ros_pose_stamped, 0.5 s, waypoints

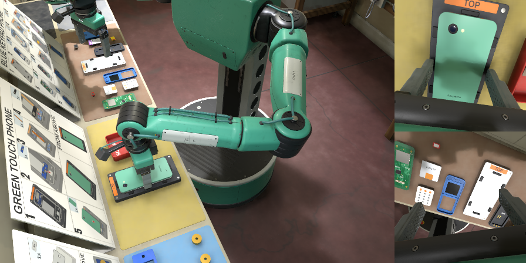R 437 -245 946, 0 0 -100, 0 -100 0, 110. L 654 161 836, -1 0 -100, -50 -86 1, 77. Base. Camera 1032 636 1680, -52 -40 -75, -61 79 1
right_pose: {position: {x: 0.4368, y: -0.2454, z: 0.9463}, orientation: {x: -1.000, y: 0.000, z: 0.001, w: 0.001}}
right_gripper: {position: 0.1100}
left_pose: {position: {x: 0.6544, y: 0.1606, z: 0.8361}, orientation: {x: 0.966, y: -0.260, z: -0.002, w: 0.002}}
left_gripper: {position: 0.0773}
base: {forward: 0.0000, left: 0.0000, turn_left: 0.000}

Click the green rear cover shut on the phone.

right_pose: {position: {x: 0.4368, y: -0.2457, z: 0.9462}, orientation: {x: -1.000, y: 0.000, z: 0.000, w: 0.001}}
left_pose: {position: {x: 0.6540, y: 0.1617, z: 0.8460}, orientation: {x: 0.966, y: -0.259, z: -0.001, w: -0.001}}
base: {forward: 0.0004, left: 0.0002, turn_left: 0.000}
